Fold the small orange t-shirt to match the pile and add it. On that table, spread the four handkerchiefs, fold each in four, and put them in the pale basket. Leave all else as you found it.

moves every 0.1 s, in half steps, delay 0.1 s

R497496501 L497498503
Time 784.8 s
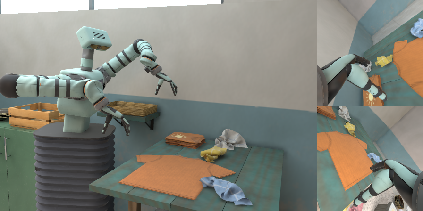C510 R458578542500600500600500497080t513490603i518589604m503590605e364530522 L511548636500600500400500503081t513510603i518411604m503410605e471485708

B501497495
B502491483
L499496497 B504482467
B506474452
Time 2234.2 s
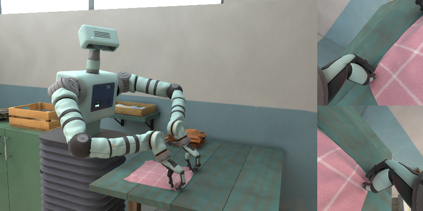C510 R520628528498600500589502455012t513528604i517553604m504553604e432582507 L542629578496600502409495542000t514464602i518451604m503453604e523547652

R497504501m500499500
hold
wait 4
Rt500501500i500499500
R497502501501500503500
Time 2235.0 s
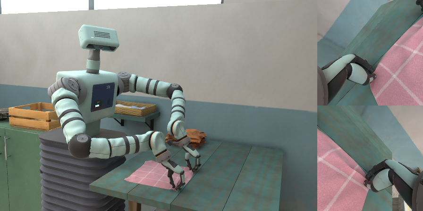C510 R520628528498600501589502455004t513533602i517550603m504551604e432582507 L542629578496600502409495542000t514464602i518451604m503453604e523547652

Rm500500501
Rm500499501
hold
Rt500501500
hold
Ri500499501
Rt500501500
Ri500499500
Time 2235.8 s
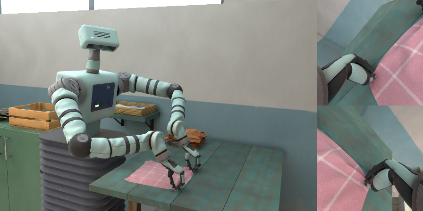C510 R520628528497600502589503455001t513535602i517548604m504549604e432582507 L542629578496600502409495542000t514464602i518451604m503453604e523547652

Rt500502500i500499500m500499500
Ri500499500
hold
Ri500499500m500499500
Rt500502499
Ri500499500
hold
Rt500501500
hold
R497500501e505494498 L497498501
R499496502i500499500 L497496501
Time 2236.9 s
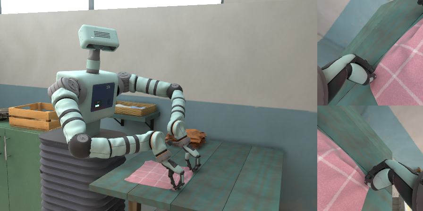C510 R520628528497600502589503455000t513537602i517546604m504547604e432581507 L542629578496600502409495542000t514464602i518451604m503453604e523547652

R499492502 L498490499
R499484502m500499500 L498484499
R499480502 L497480501
R499478502 L497478501
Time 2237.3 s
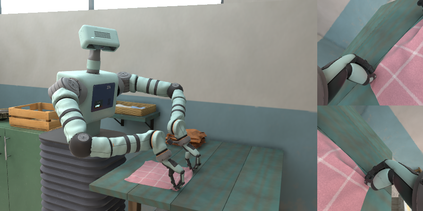C510 R521627528497600502589504455000t513537602i517546604m504547604e433580506 L542627577495600502409495542000t514464602i518452604m503453604e523545653

R502478501t500496502i500502501m500501501 L499478502
R502478501t500498502i500499501m500498501 L502478501499500497500
R502478501t500500502i500498501m500497501 L504480500
R500482500t500503501i500496501m500496501 L502484501
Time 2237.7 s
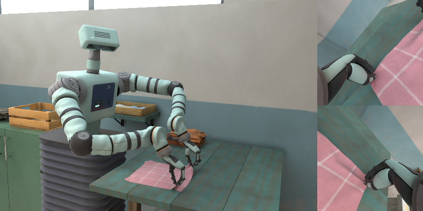C510 R521622528497600502589504455000t513534604i517547605m504546605e433579505 L543622577496600501409496542000t514464602i518452604m503453604e523543653

Ri500495500m500496500
Rt500505498i500496498m500498499
Rt500507498i500494498m500497499
Rt500505499i500497499m500499500
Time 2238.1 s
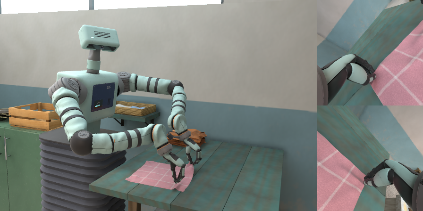C510 R521621527497600502589504455000t513536605i518544606m504543605e434578505 L543621577496600502409496542000t514464602i518452604m503453604e523542653

Rt501505499m500499500
R497496503t500495501i500505501m500508502 L499500502501500503500
R494494504t500477501i500522501m500519501 L502506501502500505500
R489492506498498499500t500469500i500530500m500533499 L504510500503500508500
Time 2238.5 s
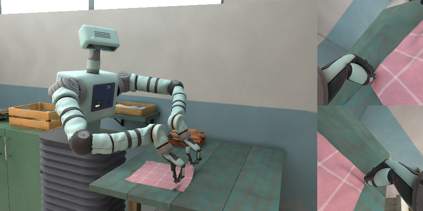C510 R521621528497600502589504455000t512534605i518547607m504547607e433578505 L543622577495600502409495542000t514464602i518452604m503453604e523543653

R488492508t500470499i499523499 L504514500505500508500
R488492508i499516498m500517498 L506516500505500508500
R488492508501498498500 L507514498503500510500
R491492507m500503500 L504510500503500510500
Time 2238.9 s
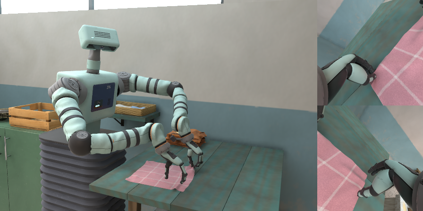C510 R519620529498600501590503456062t512502605i517576606m504577605e432578504 L544625577488599506410487542000t514464602i518452604m503453604e523545651

R493494506498500499500t500499499 L502506501502500505500
hold
R497496501500500500500 L497498501500500500500
hold
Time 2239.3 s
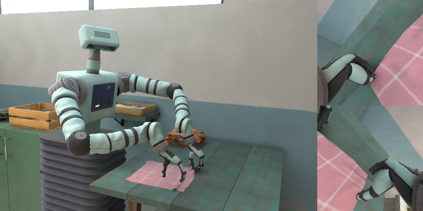C510 R518619530498600500590502456065t512500604i517578605m503579605e431579504 L545627576485599507411483542000t514464602i518452604m503453604e522546650

hold
R497498501
hold
Lt499500500i500500501m500499500
L499496502t499506501i500496501m500495501
Lt499513502i500491501m500490501
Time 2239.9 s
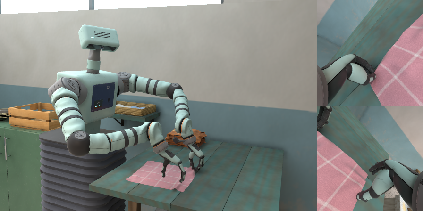C510 R518619530498600501590502456066t512500604i517578605m503579605e431579504 L545627576484599507411483542000t513464602i518451604m503452604e522546650

Lt500515502i500491501m500490501
L499498502
hold
Lt500502500i500499500
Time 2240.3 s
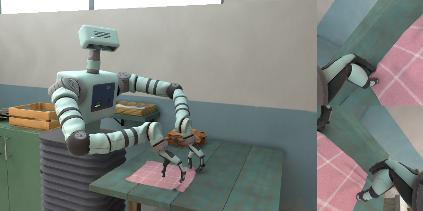C510 R518619530498600501590502456066t512500604i517578605m503579605e431579504 L545627576484599507411483542025t513479604i518442605m503442605e522546650

hold
L499496502
hold
L500496500
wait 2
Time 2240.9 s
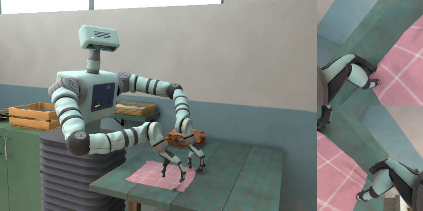C510 R518619530498600501590502456066t512500604i517578605m503579605e431579504 L545627576484599507411483542026t513480604i518442605m503441606e522546650

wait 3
L499496502
Lt500503500i500497500m500497500
R496496505 L502492501t500508500i500492500m500492500
R491494507 L503486499t500513500i500487500m500487500
R486492509500498500500 L503478499499500497500t500517500i500484500m500484500
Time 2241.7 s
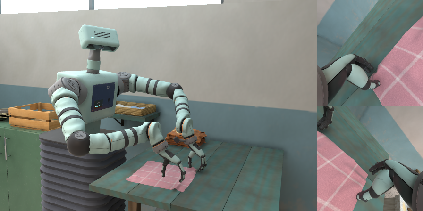C510 R517619530498600501590502456066t512500604i517578605m503579605e431579504 L546626576484599507411483541041t513487605i518434605m503434606e522545649

R480492512 L501474498498500495500i500488500m500488500
R478494513500498500500 L497476501498500495500
R477494515 L490476505498500495500
R475494516 L474474511497500492500
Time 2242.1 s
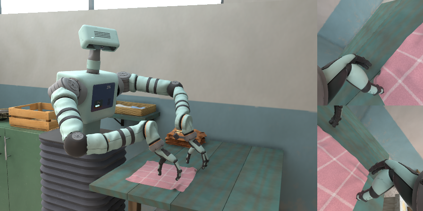C510 R512618533498600501591502458066t512500604i517578605m503579605e428579503 L546621576488599506410487542065t513499604i518422606m503422606e523542651

R473494515 L457474516495500492500
R475494516 L450480519497500492500e503480514
R475496516 L445486519497500492500e503484510
R477498515 L447492520498500495500
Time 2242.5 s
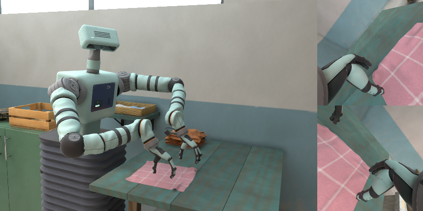C510 R507618536499600501591502457066t512500604i517578605m503579605e425580502 L536617579495600502409495542066t513500604i518422606m503422606e524538655

R480498512 L452498520499500497500
R480498512 L454500519499500497500
R480500512 L454504519499500497500
R486498509498500499500 L461504517499500497500
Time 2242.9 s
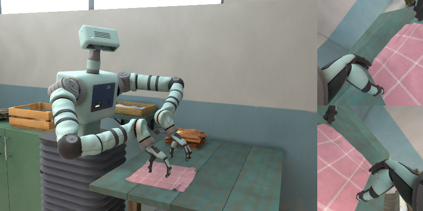C510 R503618538498600501591502458066t512500604i517578605m503579605e423582502 L525617583498600500409498542066t513500604i518422606m503422606e524538657

R491498507 L472502513
L484500507
L495500502
hold
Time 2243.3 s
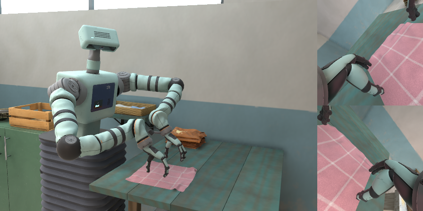C510 R502618539499600500590501457066t512500604i517578605m503579605e422582502 L522618585499600500409499542066t513500604i518422606m503422606e524539657

hold
hold
hold
R497504501501498498500 L493504506501498498500
R498512499501494498500 L490512509501496498500
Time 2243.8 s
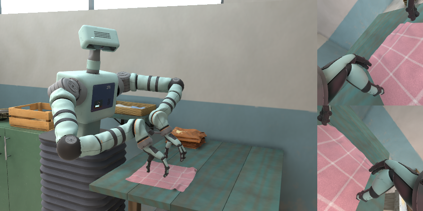C510 R502619539499600500591501458066t512500604i517578605m503579605e422582502 L521619585499600500409499542066t513500604i518422606m503422606e524540656

R500518500500492500500 L489518511500494500500
R500522500500492500500 L487522510500492500500
R498522499500494500500 L491522507500492500500
R498518499500496500500 L494518504e497512492
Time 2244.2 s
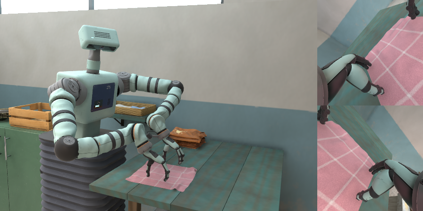C510 R502624539499600500593501463066t512500604i517578605m503579605e420583502 L519624587499600501407499537066t513500604i518422606m503422606e524544655

R499516502 L497516503500498500500e498508493
R499514504 L499514504
R499512502 L499512502
R499508502 L499508502
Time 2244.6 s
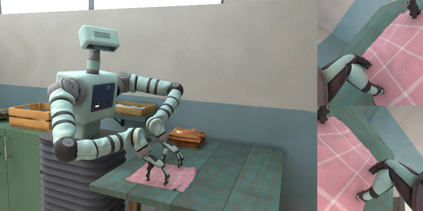C510 R502628538499600500593501464066t512500604i517578605m503579605e419585503 L519628587499600501407499536066t513500604i518422606m503422606e523546654

R497504501 L497506501
R497504501
L499504502
Rm500499501
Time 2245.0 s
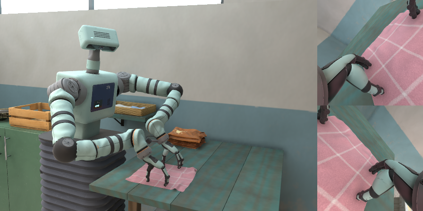C510 R502628539500600500593500464066t512500604i517579605m503579605e419585503 L519628587500600500407500536066t513500604i518422606m503421605e523546654

Lm501500500
Rm500499501
Rt500504500i500498500m500496501 Lt500497500i500502500m501503500
Rt500509500i500492500m500491500 Lt500491500i500508500m500509501
Rt500512500i500489500m500487500 Lt500488500i500511500m500513501
Rt500505500i500490500 Lt500497500i500502500m500505501
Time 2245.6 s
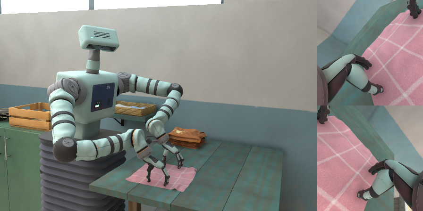C510 R502628538500600500593500464053t512507604i517573605m503573605e419585503 L519628587500600500407500536053t513493604i518428606m503427605e523546654

Rt500505500i501495500m500495500 Lt500495500i500502500m500502500
Rt500504500i501495500m500497500 Lt500491500i500505500m500503500
Ri500498500m500499500
Rt501507500i500495500m500498500 Lt500493499i500506500
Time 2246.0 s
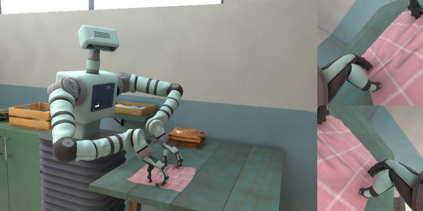C510 R502628538500600500593500464043t512512604i518569605m504567605e419585503 L519628587500600500407500536042t513485605i518431606m503431605e523546654

Rt501508500i500494500m500497500 Lt500494499i500506499m500504500
Rt501507499 Lt500495499i500507499m500505500
Rt500506499i500494499m500496500
Rt500503499 Lt500499500m500503500
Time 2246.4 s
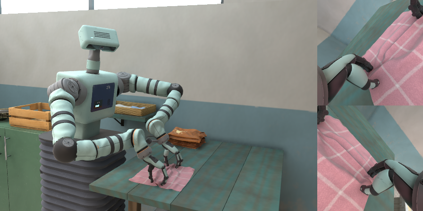C510 R502628538500600500593500464032t513519604i518565605m504564605e419585503 L519628587500600500407500536031t513479604i518438605m503435605e523547654

Rt500501500i500496500 Lm500502500
Rt500499500m500498500 Lt500501501i500500501
Rt500498501 Lt500502501
Ri500499500 Lm500501501
Lt500501500i500501500m500502501
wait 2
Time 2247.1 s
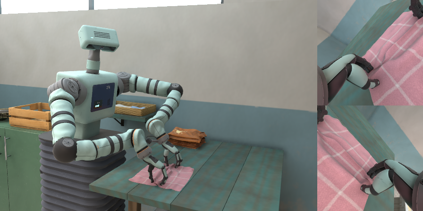C510 R502628538500600500593500464030t513519604i518562605m504561604e419585503 L519628587500600500407500536030t513481604i518438605m503439605e523546654

hold
Rt500497501i500501501m500501501 Lt500501500i500499500m500499500
Rt500491501i500506501m500507501 Lt500508501i500494501m500493501
Rt500485501i500512501m500513501 Lt500514500i500488500m500487500
Rt500485500i500514500m500514500 Lt500515500i500486500m500486500
Rt500487499i500512499m500512500 Lt500511500i500487500m500488500
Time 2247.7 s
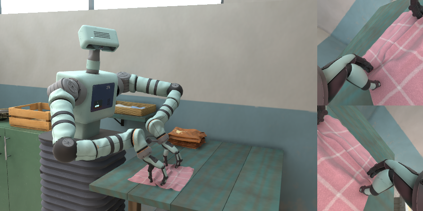C510 R502628539500600500593500464047t513510605i517569606m504569605e419585503 L519628587500600500407500536047t513490605i518432606m503431605e523547654

Rt500494499i500509499m500509500 Li500491499m500491500
Rt500498499i500506499m500507500 Lt500502500i500494499m500493500
Ri500501500
Rt500501500i500498500 Li500502501m500499501
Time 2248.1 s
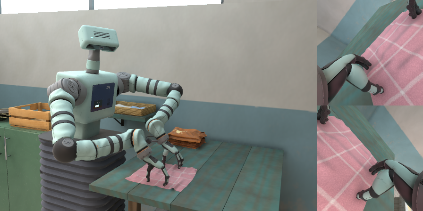C510 R502628539500600500593500464064t513502604i518580605m504577604e419585503 L519628587500600500407500536064t513498605i518420605m503422604e523547654

Ri500497500 Lt500496500i500506501m500503501
Rm500503501 Lt500492500i500508501m500505501
Li500507500
Ri500499501m500502502 Lm500505500
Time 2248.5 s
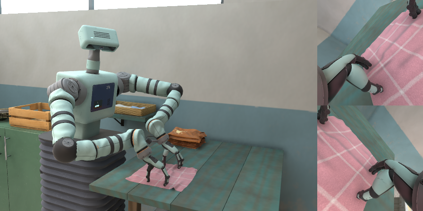C510 R502628539500600500593500464063t513502604i517577605m504578604e419585503 L519628587500600500407500536057t513493605i518425606m503424605e523546654

Li500504500m500505500
Lt500499500
Rm500501501 Li500503500m500503501
hold
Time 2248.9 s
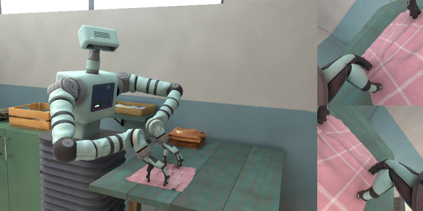C510 R502628539500600500593500464062t513502604i517576606m504578605e419585503 L519628587500600500407500536051t513491605i518428605m503428605e523547654

hold
Lm500502500
Rm500501501
Rt500498500i500502499m500503500 Lt500501500
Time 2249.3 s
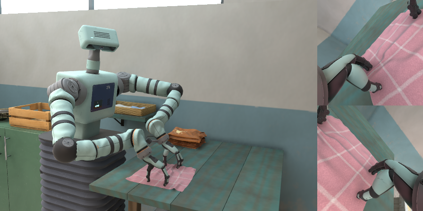C510 R502628538500600500593500464062t513502604i517576606m504578605e419585503 L519628587500600500407500536049t513491605i518430605m503429605e523547654

Lt500503500i500499500m500499500
Rm500503501 L499502504t500507500i500494500m500494501
Ri500501500 Lt500510500i500490500m500490501
Lt500509500i500490500m500490501
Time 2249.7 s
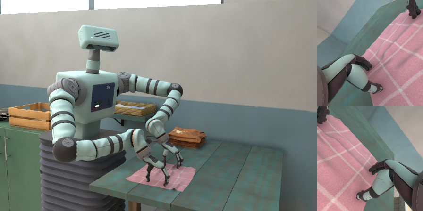C510 R502628539500600500593500464065t513501604i517578605m504578605e419585503 L519628587500600500407500536060t512497605i518424606m503427605e523546654

Lm500490500
Li500499500m500492500
Lm500494500
hold
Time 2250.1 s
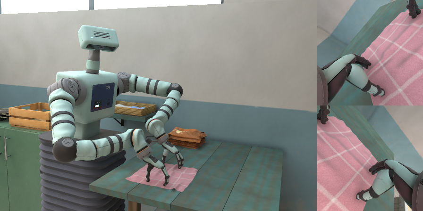C510 R502628539500600500593500464065t513501604i517579605m504578605e419585503 L519628587500600500407500536072t512503605i518419605m503418605e523547654

Lm500498500
Lt500496501i500503501m500503501
Lt500491501i500506501m500505501
Lt501487501i500508501m500506501
Lt501487500i500508500m500506500
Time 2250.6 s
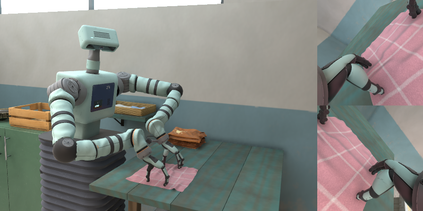C510 R502628539500600500593500464065t513501604i517579605m504578605e419585503 L519628587500600500407500536062t513496606i518424606m503420605e523546654

Rm499503500 Lt500492500i500505500m500505500
Lt500498500
Lt500500499i500502499m500503500
Lt500502499i500500499m500502500
Rm500503501 Lt500503499
